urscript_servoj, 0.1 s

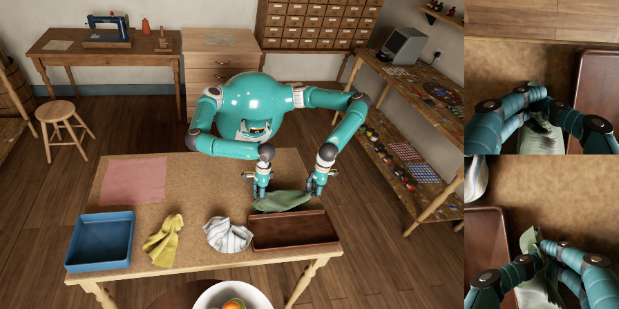R joints 111 45 -62 85 85 -99 -116, 573 -69 84, 8 0 -100, -100 0 -8, 0, tips 0 -4 143, 12 6 145, -12 7 146. L joints 139 62 -112 92 -67 69 50, 574 175 75, 7 -2 -100, 100 0 7, 0, tips 0 4 142, 12 -2 144, -12 -9 146. Torso joints 372. Base. Camera 1262 -336 1000, -71 14 -69, 13 99 7
servoj([1.9346, 0.7786, -1.0757, 1.4785, 1.4888, -1.7337, -2.0301]) # right
rq_move(255) # right
set_thumb([0.000, -0.004, 0.143]) # right
set_index([0.012, 0.006, 0.145]) # right
set_middle([-0.012, 0.007, 0.146]) # right
servoj([2.4193, 1.0843, -1.9512, 1.6059, -1.1755, 1.1964, 0.8701]) # left
rq_move(255) # left
set_thumb([0.000, 0.004, 0.142]) # left
set_index([0.012, -0.002, 0.144]) # left
set_middle([-0.012, -0.009, 0.146]) # left
set_torso([0.372])
set_base([0.000, 0.000, 0.0000])

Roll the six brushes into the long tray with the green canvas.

servoj([1.9441, 0.7584, -1.0819, 1.4242, 1.4669, -1.7209, -2.0655]) # right
set_thumb([0.000, 0.010, 0.135]) # right
set_index([0.012, -0.007, 0.139]) # right
set_middle([-0.012, -0.007, 0.139]) # right
servoj([2.4044, 1.0672, -1.9434, 1.5562, -1.1812, 1.1951, 0.8441]) # left
set_thumb([0.000, -0.009, 0.135]) # left
set_index([0.012, 0.005, 0.140]) # left
set_middle([-0.012, 0.006, 0.139]) # left
